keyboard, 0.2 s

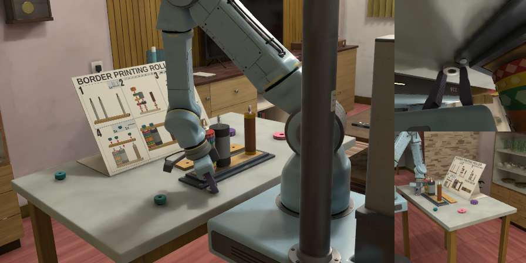R 15 474 1067, 34 94 2, -6 0 100, 26. Base. Camera 489, -2 30 96, 100 5 0

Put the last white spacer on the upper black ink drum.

> d2 r22 s1 x3
